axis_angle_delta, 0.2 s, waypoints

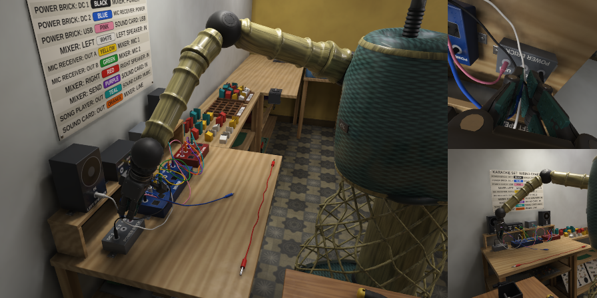R 895 67 120, 34 -16 -93, 40 92 -2, 9. Base. Camera 736 912 762, -14 -87 -46, -99 15 2

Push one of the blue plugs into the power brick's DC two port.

position: 0.1 0.1 -1.1; rotation: 0.78 0.62 0.00 0.7; gripper: 0.0
base: 0.0 0.0 0.0
